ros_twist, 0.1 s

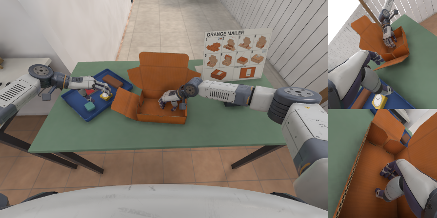R 559 -23 797, 1 1 -100, 34 94 2, 41, tips 15 21 123, 21 76 126, 4 78 125, -12 78 122, -28 81 109. L 548 315 909, 8 -33 -94, -24 91 -34, 78, tips 15 0 125, 23 -94 126, 6 -93 126, -10 -40 66, -22 -39 60. Base. Head 0 55. Camera 121 1 1404, 58 0 -81, 0 -100 0

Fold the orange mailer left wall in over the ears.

right_twist: {linear: {x: 0.000, y: 0.000, z: 0.000}, angular: {x: 0.00, y: 0.00, z: 0.00}}
right_gripper: {position: 0.050}
right_thumb: {thumb_x: 0.002, thumb_y: -0.012, thumb_z: 0.001}
right_index: {index_x: 0.000, index_y: 0.000, index_z: 0.000}
right_middle: {middle_x: 0.000, middle_y: 0.000, middle_z: 0.000}
right_ring: {ring_x: 0.000, ring_y: 0.000, ring_z: 0.000}
right_little: {little_x: 0.000, little_y: 0.000, little_z: 0.000}
left_twist: {linear: {x: -0.003, y: 0.022, z: -0.082}, angular: {x: -0.05, y: -0.01, z: 0.18}}
left_gripper: {position: 0.070}
left_thumb: {thumb_x: 0.000, thumb_y: -0.020, thumb_z: 0.002}
left_index: {index_x: 0.000, index_y: 0.020, index_z: 0.002}
left_middle: {middle_x: 0.000, middle_y: 0.019, middle_z: 0.003}
left_ring: {ring_x: 0.000, ring_y: 0.000, ring_z: 0.000}
left_little: {little_x: 0.000, little_y: 0.000, little_z: 0.000}
cmd_vel: {linear: {x: 0.000, y: 0.000}, angular: {z: 0.00}}
head: {pan: 0.00, tilt: 0.00}
